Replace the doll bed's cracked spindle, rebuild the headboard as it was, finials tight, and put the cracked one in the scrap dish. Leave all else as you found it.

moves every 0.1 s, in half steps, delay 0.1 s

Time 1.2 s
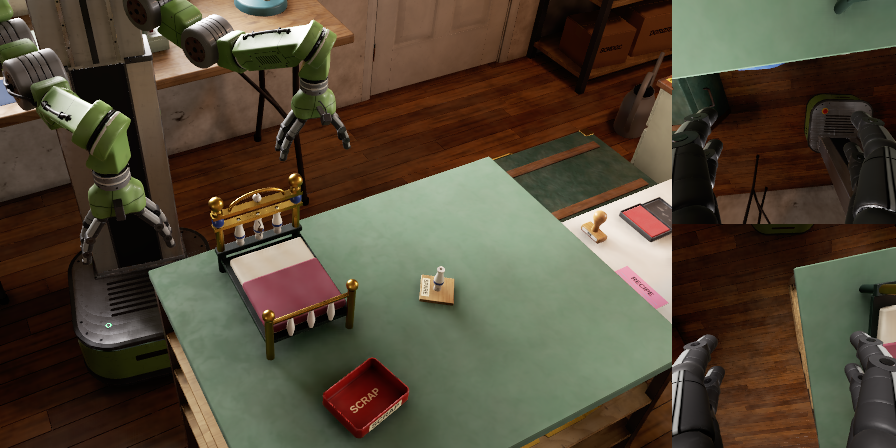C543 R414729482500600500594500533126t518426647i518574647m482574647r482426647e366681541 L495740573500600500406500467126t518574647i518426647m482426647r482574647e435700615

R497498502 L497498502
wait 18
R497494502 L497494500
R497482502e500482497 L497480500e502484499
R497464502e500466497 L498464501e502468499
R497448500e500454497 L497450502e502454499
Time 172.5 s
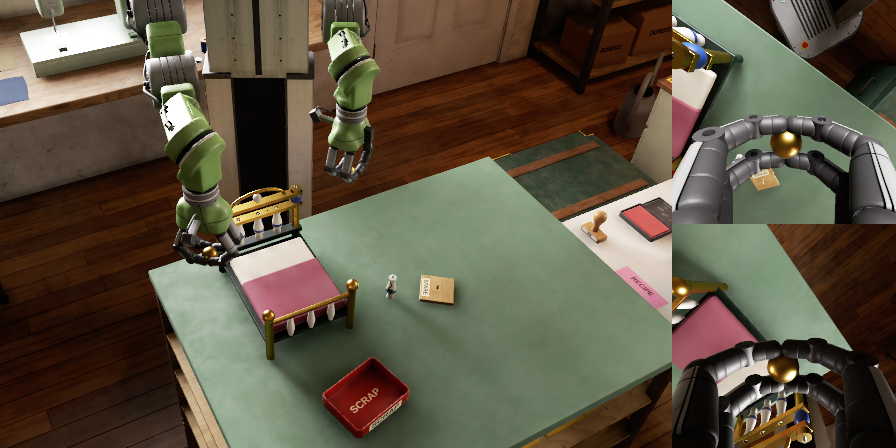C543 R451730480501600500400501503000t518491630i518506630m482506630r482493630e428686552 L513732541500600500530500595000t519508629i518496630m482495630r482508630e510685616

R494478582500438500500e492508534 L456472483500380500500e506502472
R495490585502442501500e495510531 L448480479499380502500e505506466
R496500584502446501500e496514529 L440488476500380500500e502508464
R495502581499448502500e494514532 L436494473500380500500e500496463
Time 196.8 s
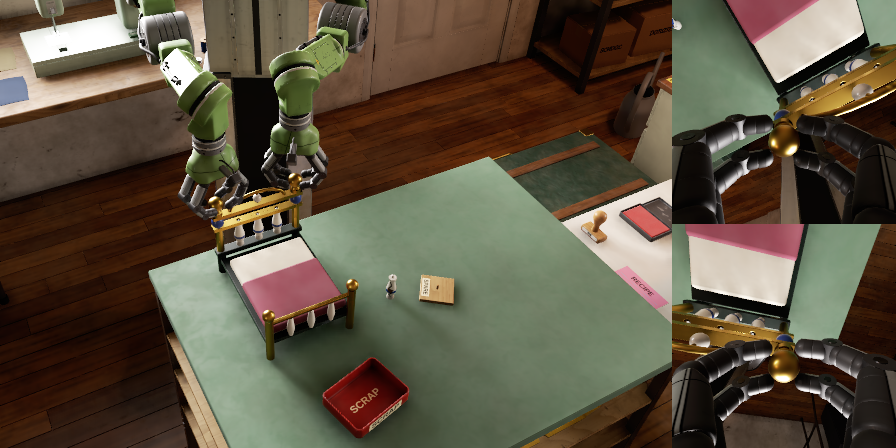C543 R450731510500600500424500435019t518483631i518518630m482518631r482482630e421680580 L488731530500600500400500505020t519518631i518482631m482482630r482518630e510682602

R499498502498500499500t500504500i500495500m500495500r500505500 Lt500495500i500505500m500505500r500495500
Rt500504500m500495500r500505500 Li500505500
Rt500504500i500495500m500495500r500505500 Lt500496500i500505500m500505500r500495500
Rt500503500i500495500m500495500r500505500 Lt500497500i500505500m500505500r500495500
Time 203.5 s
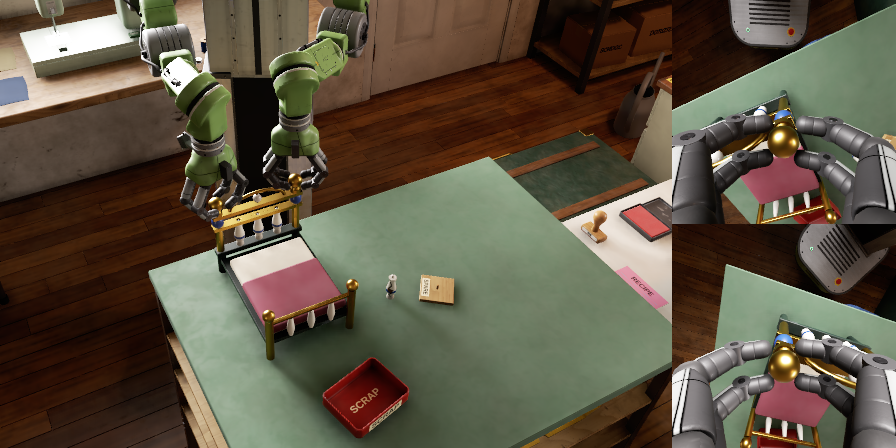C543 R450732510500600500549500587020t518482631i518518631m482517631r482483630e421687579 L488732530500600500596500528019t518518631i518482631m482482631r482518630e510685602

R499498502500372500500 L499500502499372502500e500502500
R500498503500372500500e499490502 L500500503499372502500e500504500
R500498503497372500500e500498500 L500498503500372500500e498498499
R500500503498374499500e499508502 L500500503500372500500e498500499
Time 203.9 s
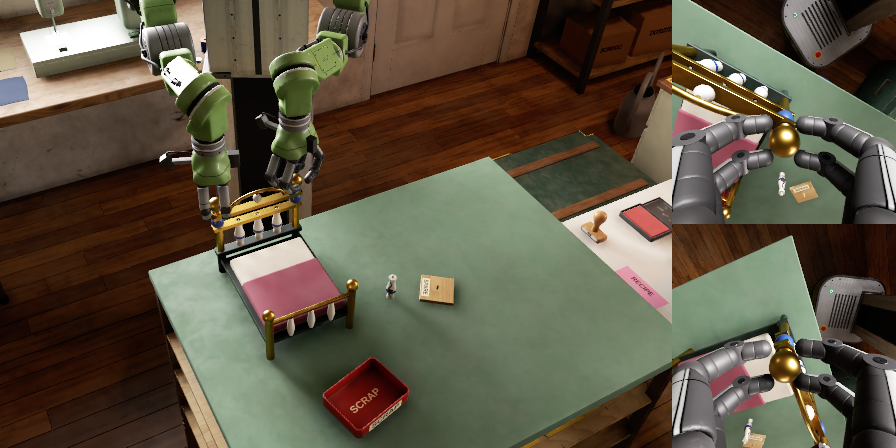C543 R450732510500600500462500592020t518482631i518518631m482517631r482483630e421686579 L488732530500600499537500593019t518518631i518482631m482482631r482518630e510685602

R499498502500374500500e500506500 L499498502499374502500e500500497
R499500502500372500500e501504496 L499498502499372502500e500498500
R500498500499372502500e501504498 L499498502499372502500e500498500
R499500502500372500500 L500500503500372500500e498502499
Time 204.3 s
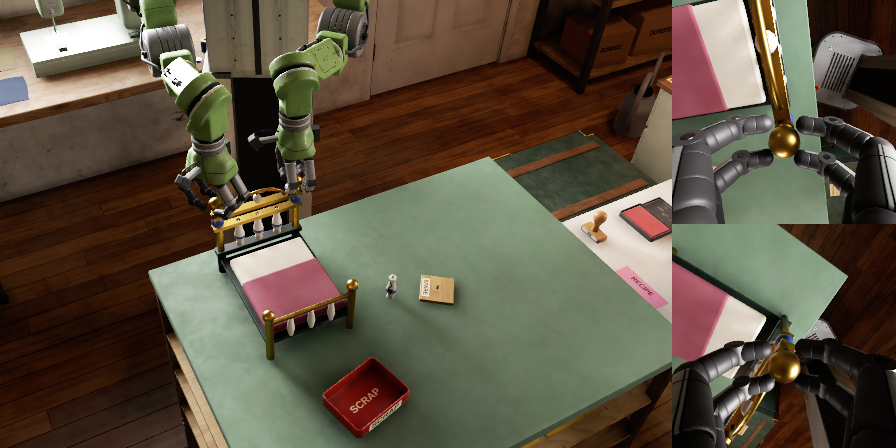C543 R450732510500600500404500528020t518482631i518518631m482517631r482483630e421687579 L488732530500600500450501587019t518518631i518482631m482482631r482518630e510685602

R500498503500374500500e500490500 L500500503500374500500e498504499
R499498502498372499500 L499498502500374500500
R500500503498404499500 L499500502500404500500e502494501
R499498502500452500500 L499498502500450500500
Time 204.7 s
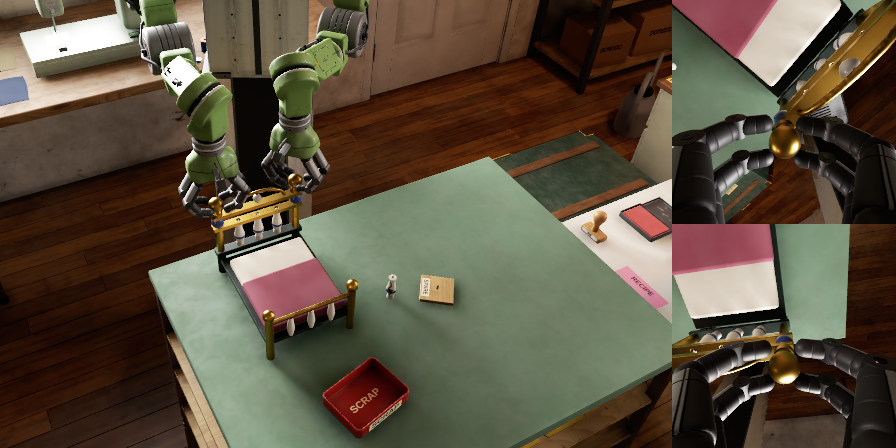C543 R450732510500600500418500443020t518482631i518518631m482517631r482483630e421684580 L488732530500600500401500517019t518518631i518482631m482482631r482518630e510684602

R500498503500488500500 L500498503
R499498502
hold
hold
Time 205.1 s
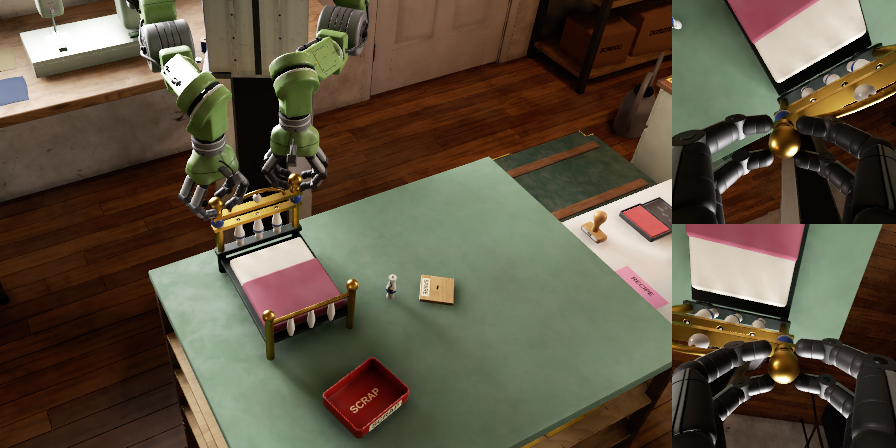C543 R450732510500600500424500435020t518482631i518518631m482517631r482483630e421684580 L488732530500600500400500505019t518518631i518482631m482482631r482518630e510684602

hold
R500496503 L499496502
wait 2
Rm500499500 Li500501500m500501500
Rt500505500i500495500m500495500r500505500 Lt500496500i500505500m500505500r500495500
Re500476500 Li500505500
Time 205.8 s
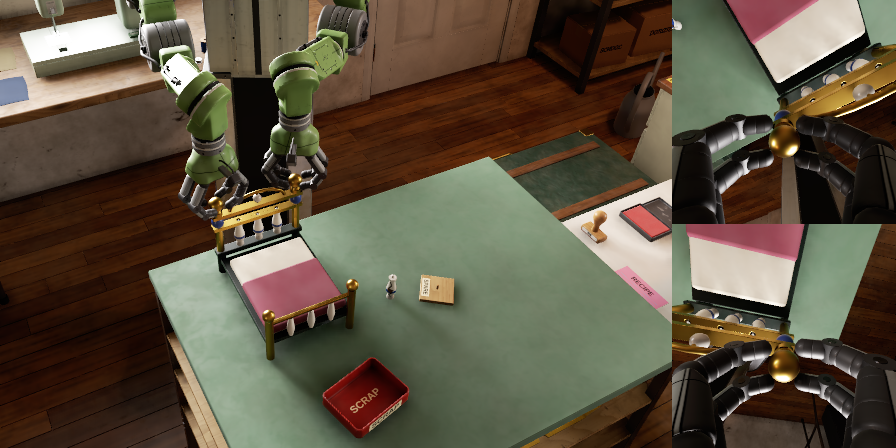C543 R450731510500600500424500435020t518482631i518518631m482517631r482483630e421684580 L488731530500600500400500506019t518517630i518483631m482483631r482518630e510684602

Rt500504500i500495500m500495500r500505500e500476500 Lt500496500i500505500m500505500r500495500
Rt500503500i500495500m500495500r500505500 Lt500497500i500505500m500505500r500495500
Rt500503500i500495500m500498500r500505500 Lt500497500i500505500m500505500r500495500
R499500502t500503500i500495500m500500499r500499500 Lt500497500i500505500m500501500r500499500
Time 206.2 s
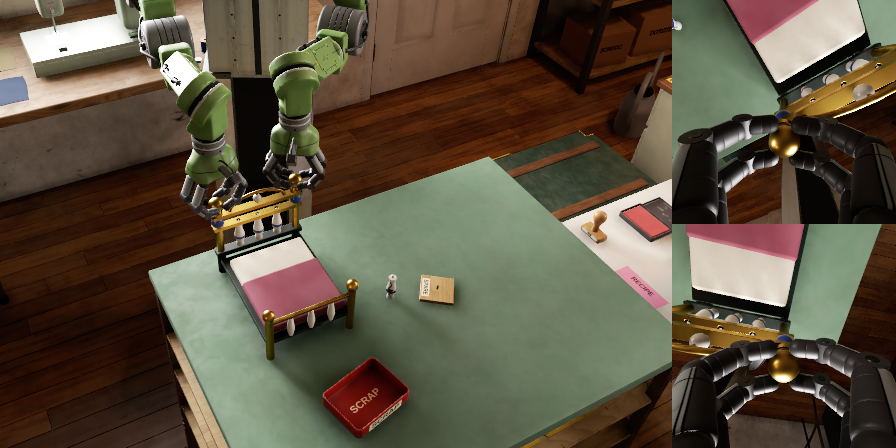C543 R450731510500600500424500435008t518488631i518511631m482511631r482488631e421682580 L488731530500600500400500506007t518512631i518489631m482489631r482512631e510684602

Rt500504500i500495500 L499500502499500502500t500501499i500501499m500501499r500499499
R500500500500508500500t500504500i500494500 L499500502499508502500t500498498i500506496m500506496r500494497
R499500502500550500500t500505500 L500500503500550500500t500495496i500510493m500511493r500490494
R499498502500594500500t500505499i500497499 L499498502498596499500
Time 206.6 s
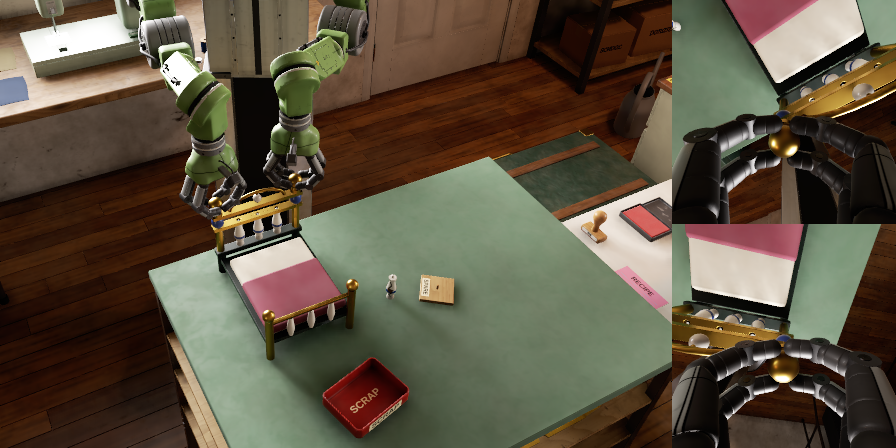C543 R450732510500600500421500439000t518491631i518507632m482512630r482487631e421683580 L488732530500600500401500511004t518511630i518491630m482491630r482510630e510684602

R499498502500620500500t500501498i500496497m500496498r500504498e502510497 L498498503498622499500t500495497r500491494e499526494
R499498504500628500500t500504495i500491493m500491495r500510495 L498496503498628499500t500494497i500510494m500510494r500490494
R499498504500628500500t500507494i500486490m500486492r500514492 L498496503501628498500t500493496i500512493m500511493r500489493
R500496503500628500500t500508494m500486492r500513492 L499496502501626498500i500512492r500489493
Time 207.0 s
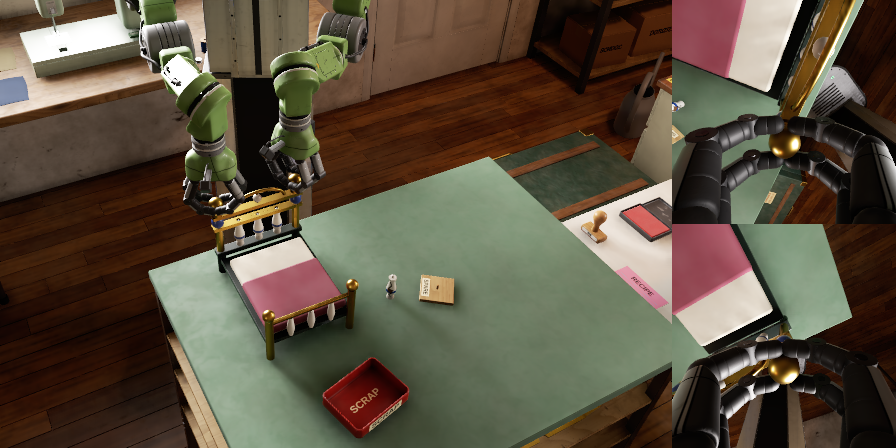C543 R450732510500600500402500518000t518493630i518505630m482511630r482489630e421686579 L488732530500600499442501581002t518510629i518492630m482493629r482508629e510689601

R499496502500628500500t500509495e502510494 L500496503500626500500t500492496i500514492m500513493r500487493e498504496
R500496503500628500500i500487492r500512493 L499496504500628500500e500496500
R499496502500628500500i500486491e502506494 L499496504500628500500r500486493e500494500
R500494503500626500500m500487493r500512493 L499496504500628500500t500492495i500515491m500513492r500486492
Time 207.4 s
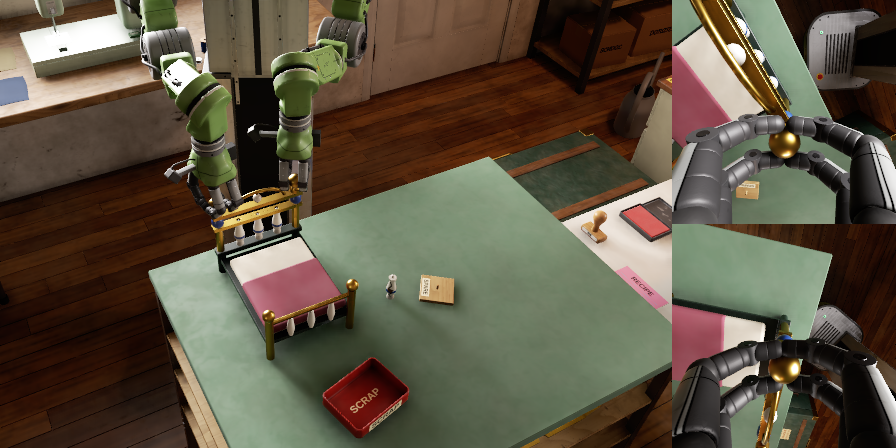C543 R450732510500600500453500588000t518493630i518504630m482509629r482491629e421689579 L488732530500600500527500596000t518509630i518492630m482494630r482508630e509690601

R500494503500626500500e501502496 L500496503498628499500e500500497
R502496501500628500500 L500496503498628499500
R502496501500628500500t500509494m500487492 L500496503500628497500e498492499
R502496501500628500500e503512492 L500496503500628497500e500490497
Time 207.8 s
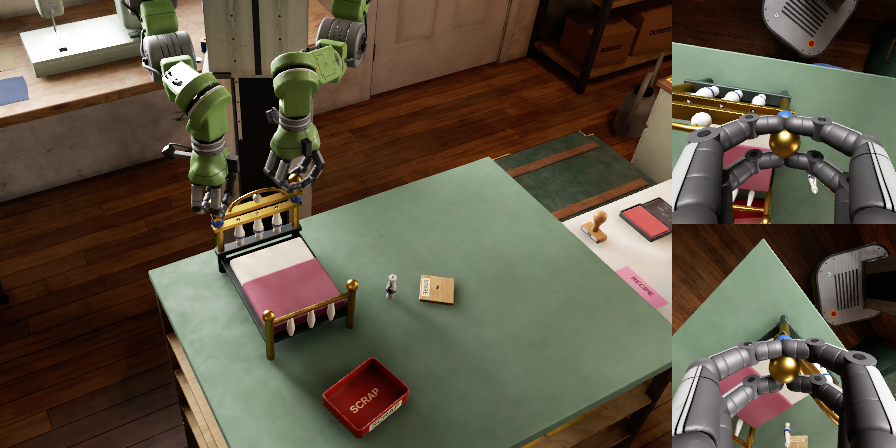C543 R450732510500600500540500592000t518493630i518504630m482509630r482492630e421691578 L488732530500600499592501538000t519508630i518493630m482495630r482507630e509690601

R502496501500628500500e500500497 L502496504500628500500
R500496500500628500500 L502496504500628500500t500492495i500515491m500513491r500486491e498500499
R500496500500628500500e501500496 L500496503498628499500t500493496i500513493m500511493r500488493e500494500
R500494500500626500500e501496496 L500496503498628499500t500492495i500515491m500513492r500486492e500492503
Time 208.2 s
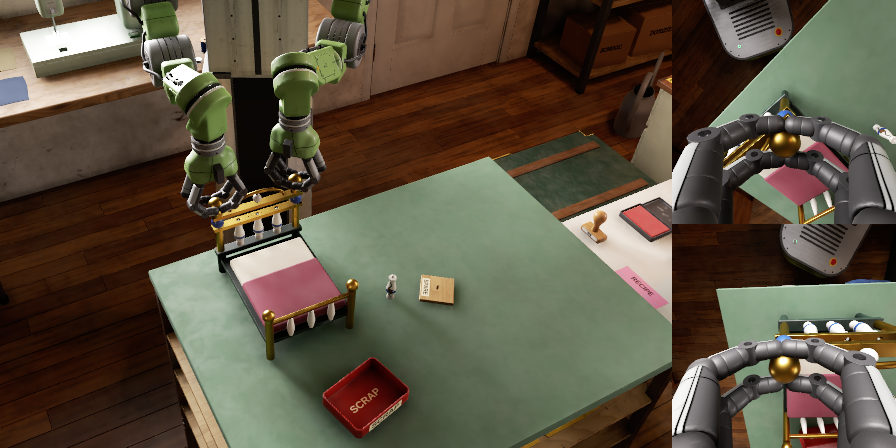C543 R450732510500600500597500526000t518493630i518504630m482509630r482492629e421692578 L488732530500600500587500452000t519507629i518493630m482495630r482507630e509690601

R501494498500626500500e500492497 L500496503500628500500t500494496i500513492m500511493r500487493
R501494498500628500500i500486491e501494496 L502496501500628500500t500493496i500515491m500513492r500485492e500502497
R500494500500628500500 L502496501498628499500t499493495i500516490m500513491r500485491
R500494500500630500500e501502496 L502496501498628499500t499493495r500484490e500498500
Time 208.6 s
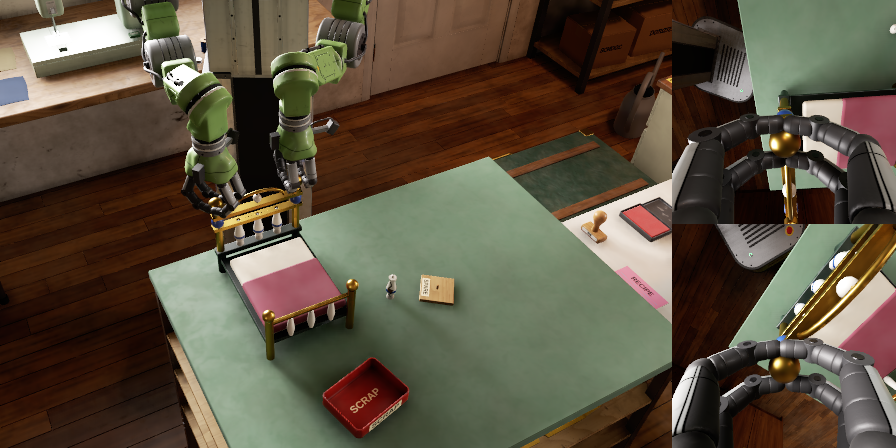C543 R450732510500600500581500441000t518492630i518502630m482508629r482494629e422692578 L488732530500600500517500401000t519505629i518493631m482497630r482508631e509691601

R501494498500630500500t500511494r500509493e501498498 L502496501498628499500t499493495i500517490m500513491e500500500
R500494500500630500500e501492498 L500496503498630499500
R498494499499630502500 L499496502498630499500
R499498502500496500500 L499498502500494500500t500494495r500481490
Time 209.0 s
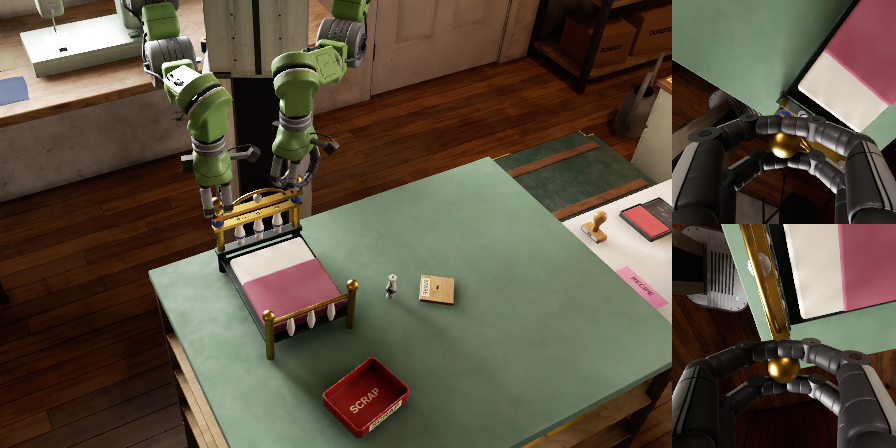C543 R450732510501600501505501400000t518491631i518500630m482509629r482498629e422693578 L488732530500600499434499425000t519503629i518493631m482499630r482510631e509693601

Li500519489m500511491
L500500503i500516490m500511491
Rm500489493 Lt499491494i500516489m500514490
hold
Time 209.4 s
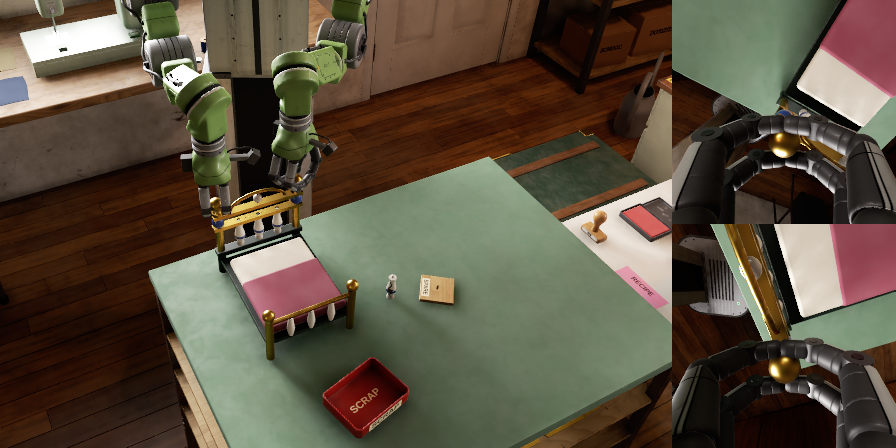C543 R450732510501600501518501402000t518493630i518503630m482506629r482495629e421692578 L488732530500600499445499416000t519505630i518495631m482496631r482507631e509691601

Rt500510494i500488491m500490494r500508494 L500500503500502500500
R499498502499520502500t500508496i500490494m500493496r500505497 L500500503500522500500
R500496500499550502500t500509495i500489493m500491495r500507496 L499498502501552498500
R498496499499570502500t500510494i500487491m500490493r500508494 L499498502501572498500
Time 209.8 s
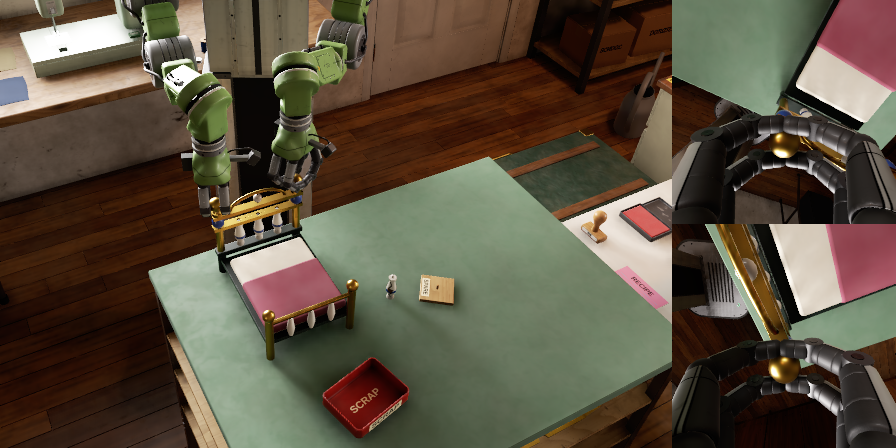C543 R450732510500600500503500400000t518492631i518502630m482508629r482496629e422693578 L488732530500600500433500426000t519504630i518494631m482498630r482508631e509692600

R498494499499576502500t500512493m500488492r500508493 L499498502500580500500t500493495i500516490m500511491r500483490
R497494498499556502500 L499498502500560500500t500497497i500513493m500506494r500486493
R498494499500530500500i500489490 L499498502500530500500t499499498i500511495m500502496r500487495
Lt499498497i500513494m500505495r500486494
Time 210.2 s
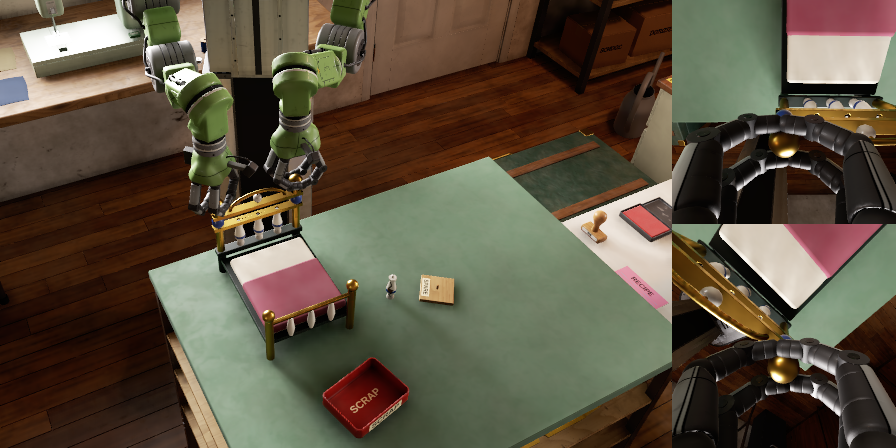C543 R450732510500600500468500405000t518490631i518499630m482510629r482500629e422694577 L488732530500600500410500457000t519502630i518491632m482499630r482509631e509694600

Lt499497497i500514493m500506494r500485493
R498494499500502500500r500504494
R498494499500472500500 L499498502500476500500
R498494499499428502500 L499498502500442500500
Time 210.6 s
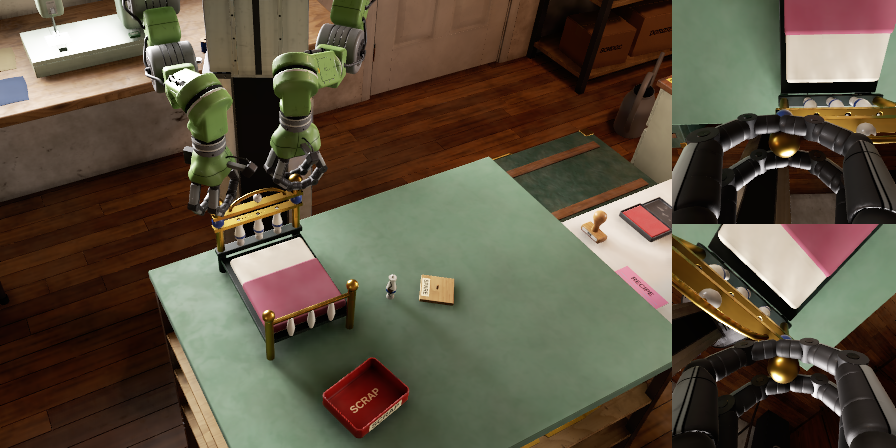C543 R450732510500600500475500403000t518490631i518500630m482510629r482499629e422694577 L488732530500600500412500452000t519502630i518492632m482498631r482509631e509693600

R498494499499430502500 L499498502500444500500
R497494500500462500500i500488490 L499498502500470500500t499493494i500516490m500512491r500484490
R497494500500490500500i500487490m500489493r500509493
Rr500510493 Lt500491494i500516489m500515490r500484490
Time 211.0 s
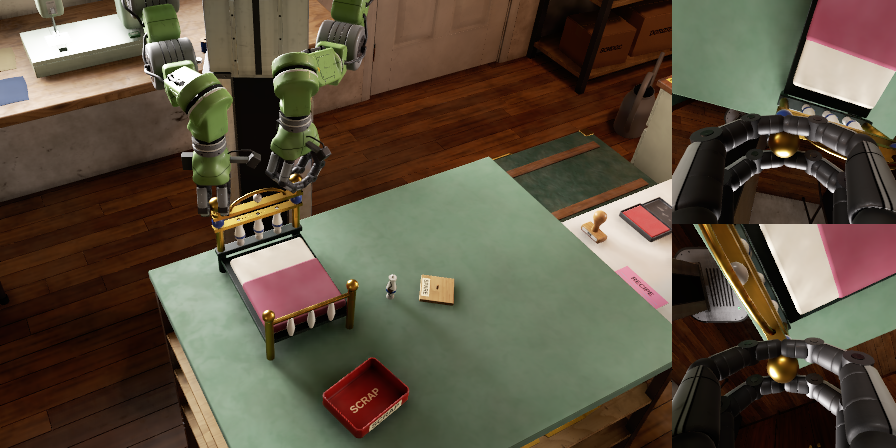C543 R450732510500600500506500400000t518493631i518504631m482506629r482495629e422693577 L488732530500600500428500431000t519505630i518494631m482495631r482506631e509692600

R499498502500500500500
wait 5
Rt500510493i500487490
Rt500509493i500488490m500490493r500509493 Lt500492494i500515489m500514490r500485490
Lt500493494i500514489m500513490r500486490
Rt500507494i500490492m500492494r500507494 Lt499495495i500512491m500511491r500488491
R499496502t500495499i500503497m500504498r500496499 Lt499506499i500499496m500498496r500501496
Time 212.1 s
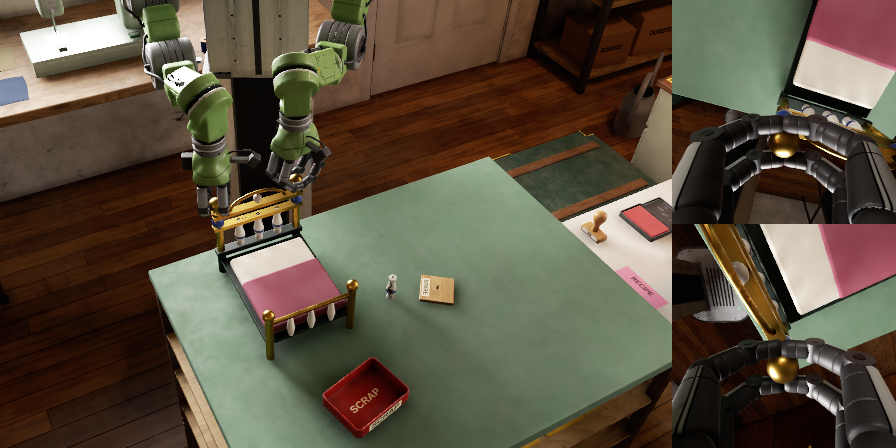C543 R450732510500600500506500400000t519493630i518504630m482505629r482494628e422693577 L488732530500600500427500431000t519505630i518494631m482495630r482506631e509692600

R499494502t500481502i500522501m500520502r500480502 Lt500520502i500480500m500480500r500520500
Rt500473502i500530501m500528502r500472502 Lt500528503i500472501m500471501r500528501
Rt500476500i500529501m500524502r500474502 Lt500523501i500472501m500472501r500528501
Rt500489498i500514500m500512500r500487500 Lt500511499i500486500m500485500r500514500
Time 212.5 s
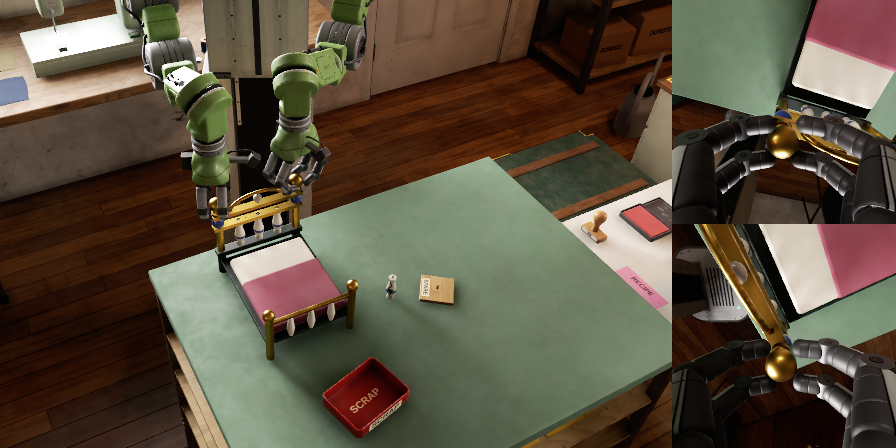C543 R450732509500600500507500400039t519471632i518526631m482526631r482474630e422692577 L488731529500600500427500431037t519528632i518474631m482474631r482526631e509691600

R500494503t500499499i500504500r500497500 L500492503t500502499i500496500m500496500r500504500
R500480500i500499500 L502474501i500501500m500501500r500499500
R500470500499498502500t500502500i500498500m500499500 L502462501498494499500t500498500i500502500m500502500r500498500
R499468502499494502500 L503464500498476496500m500502500
